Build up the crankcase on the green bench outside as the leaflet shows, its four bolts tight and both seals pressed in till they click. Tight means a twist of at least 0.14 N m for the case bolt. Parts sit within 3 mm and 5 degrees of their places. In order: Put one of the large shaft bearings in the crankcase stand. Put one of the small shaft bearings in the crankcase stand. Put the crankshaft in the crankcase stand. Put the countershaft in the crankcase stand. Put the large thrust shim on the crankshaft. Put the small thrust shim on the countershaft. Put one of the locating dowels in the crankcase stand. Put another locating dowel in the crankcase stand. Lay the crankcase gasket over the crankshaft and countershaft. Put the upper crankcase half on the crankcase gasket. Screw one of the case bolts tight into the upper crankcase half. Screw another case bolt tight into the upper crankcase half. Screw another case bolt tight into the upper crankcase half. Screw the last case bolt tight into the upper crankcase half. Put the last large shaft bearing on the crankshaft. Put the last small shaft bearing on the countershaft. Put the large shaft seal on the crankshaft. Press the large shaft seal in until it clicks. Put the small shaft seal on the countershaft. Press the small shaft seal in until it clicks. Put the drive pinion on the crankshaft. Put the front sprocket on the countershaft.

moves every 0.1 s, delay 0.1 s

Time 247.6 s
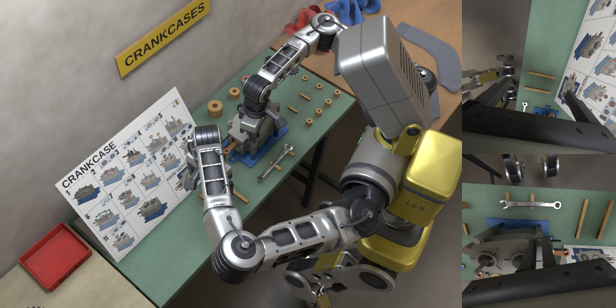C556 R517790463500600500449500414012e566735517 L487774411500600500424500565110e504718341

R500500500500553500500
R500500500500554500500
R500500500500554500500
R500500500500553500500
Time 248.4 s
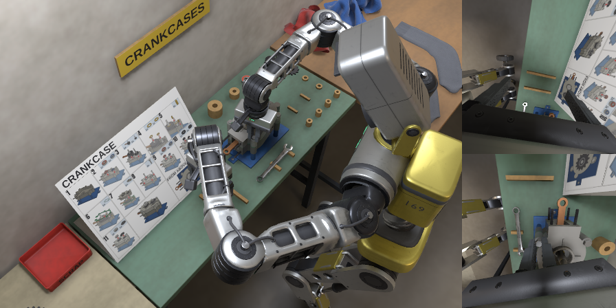C556 R518791463500600500416500554012e566732517 L487774411500600500424500565110e504718341

R500500500500554500500e500494499
R500500500500554500500
R500499500500553500500
R500499500500553500500
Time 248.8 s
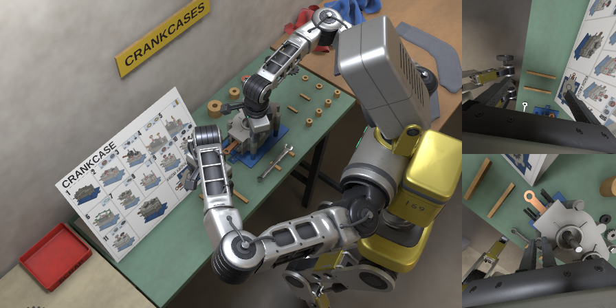C556 R518791463500600500481500598012e566730516 L487774411500600500424500565110e504718341

R500499500500553500500e500495499
R500499500500553500500
R500499500500554500500e500493498
R500499500500554500500
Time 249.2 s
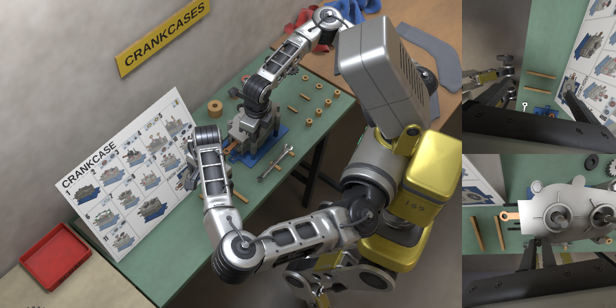C556 R518791463500600500557500582012e566729516 L487774411500600500424500565110e504718341

R500499500500553500500
R500499500500553500500e500493498
R500499500500553500500
R500499500500553500500
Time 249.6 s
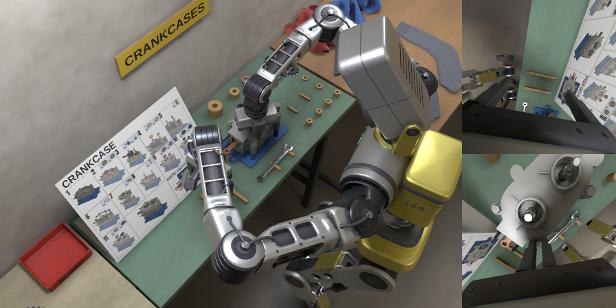C556 R517791463500600500599500515012e566726515 L487774411500600500424500565110e504718341

R500499500500550500510
R500499500500531500508e500494498
R500499500500511500500
hold
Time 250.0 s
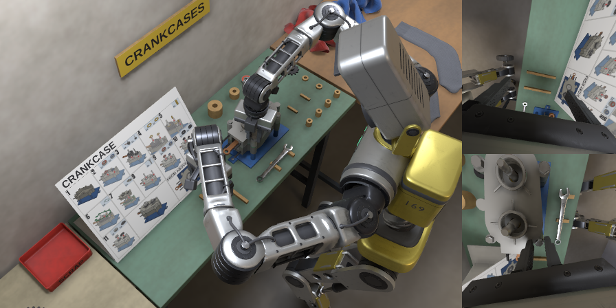C556 R517790463500600500591500459020e567724515 L487774411500600500424500565110e504718341

R500501500500496500500
R500500500500477500500
R500500500500457500500
R500500500500449500500
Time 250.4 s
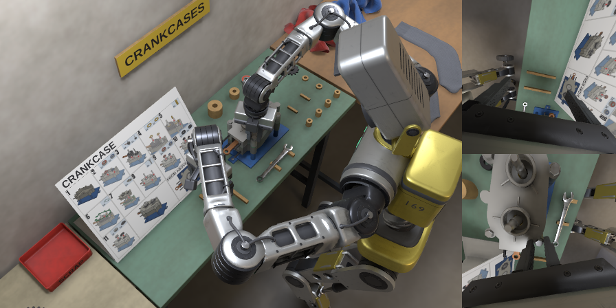C556 R517790463500600500598500481020e566724515 L487774411500600500424500565110e504718341

R500500500500447500500e500503501
R500500500500447500500
R500500500500447500500
R500500500500447500500
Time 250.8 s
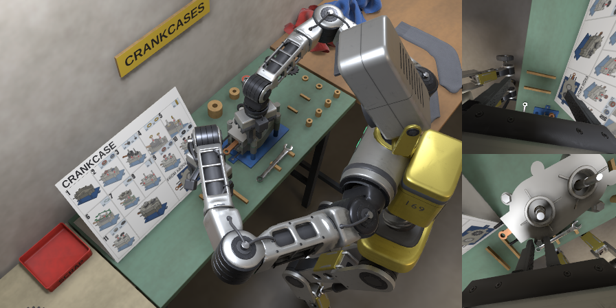C556 R517790463500600500582500557020e566727516 L487774411500600500424500565110e504718341

R500500500500447500500e499504500
R500500500500446500500
R500500500500446500500
R500501500500447500500e499504500
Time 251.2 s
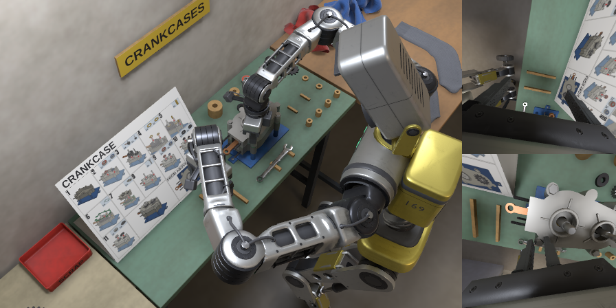C556 R517790463500600500516500599020e566729516 L487774411500600500424500565110e504718341

R500500500500447500500
R500500500501447500500
R500500500500447500500e500502500
R500500500500446500500
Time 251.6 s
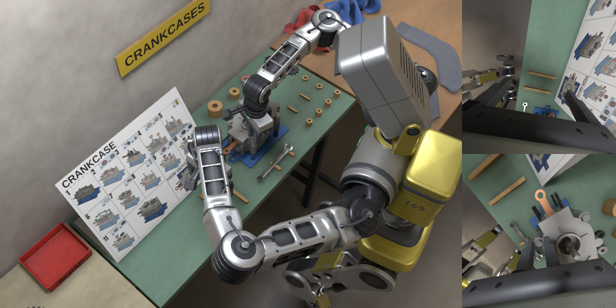C556 R517790463500600500440500580020e566731516 L487774411500600500424500565110e504718341

R500500500500447500500
R500500500500447500500
R500500500500447500500e500500500
R500500500500447500500
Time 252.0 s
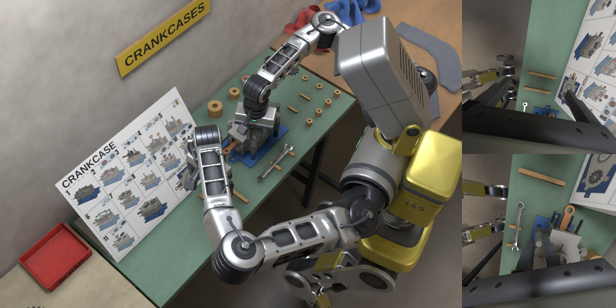C556 R517790463500600500401500512020e566733516 L487774411500600500424500565110e504718341

R500500500500446500500
R500500500500446500500
R500500500500447500500e500500500
R500500500500447500500
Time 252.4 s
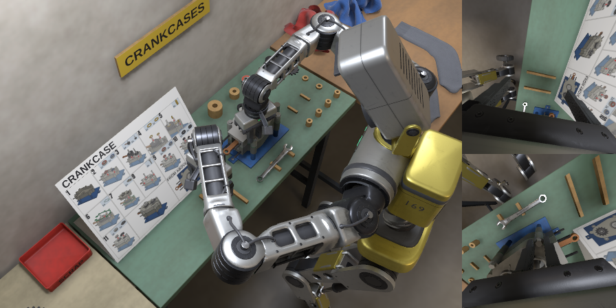C556 R517790463500600500423500437020e566734517 L487774411500600500424500565110e504718341

R500500500500447500500
R500501500500447500500
R500500500500450500500e500501500
R500500500500469500500
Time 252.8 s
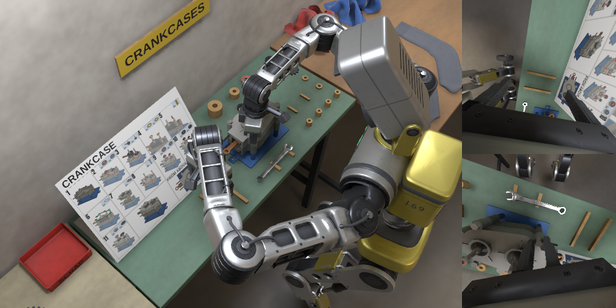C556 R517791463500600500491500400020e566735517 L487774411500600500424500565110e504718341

R500500500500489500500
hold
R500500500500500500487
hold
